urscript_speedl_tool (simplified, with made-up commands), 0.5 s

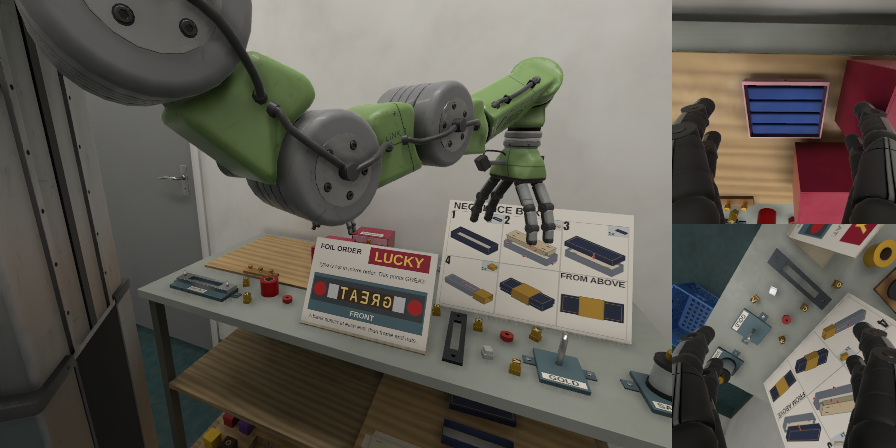R 340 177 603, 0 100 0, -28 0 96, 126, tips 18 -74 147, 18 74 147, -18 74 147, -18 -74 147. L -4 352 1142, -1 100 -2, 91 0 -41, 126, tips 18 75 147, 18 -74 147, -18 -74 147, -18 74 147. Base. Camera 456, 0 28 96, 100 -1 0

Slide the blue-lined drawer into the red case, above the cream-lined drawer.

right: speedl(in_tool([0.000, 0.000, 0.000, 0.00, 0.00, 0.00]), a=5)
right: rq_move(0)
right: set_thumb([0.000, 0.000, 0.000])
right: set_index([0.000, 0.000, 0.000])
right: set_middle([0.000, 0.000, 0.000])
right: set_ring([0.000, 0.000, 0.000])
left: speedl(in_tool([0.006, 0.000, 0.079, 0.01, 0.00, -0.03]), a=5)
left: rq_move(0)
left: set_thumb([0.000, 0.000, 0.000])
left: set_index([0.000, 0.000, 0.000])
left: set_middle([0.000, 0.000, 0.000])
left: set_ring([0.000, 0.000, 0.000])
set_base([0.000, 0.000, 0.000])
